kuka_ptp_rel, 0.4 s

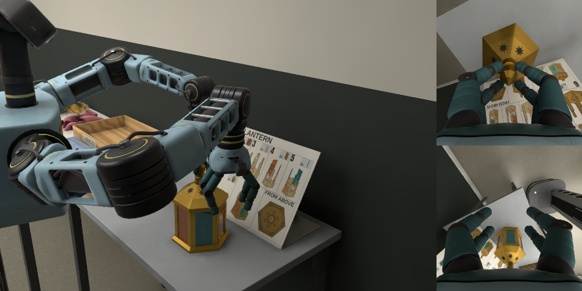R joints 127 66 -113 112 -73 95 54, 427 -291 271, 0 0 -100, -98 18 0, 55, tips 18 -36 131, 19 36 131, -19 36 131, -19 -36 131. L joints 113 10 -107 80 -66 82 150, 481 -6 232, 0 0 -100, 9 100 0, 18, tips 19 17 131, 19 -17 131, -19 -17 131, -19 17 131. Torso joints 699. Base. Camera 61 -1004 704, 40 84 -35, 90 -43 1

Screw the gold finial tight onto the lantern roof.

R: GRIP(56.2)
L: PTP_REL {A1 -0.04, A2 0.22, A3 0.09, A4 0.22, A5 0.08, A6 -0.05, A7 1.12}
L: GRIP(17.9)
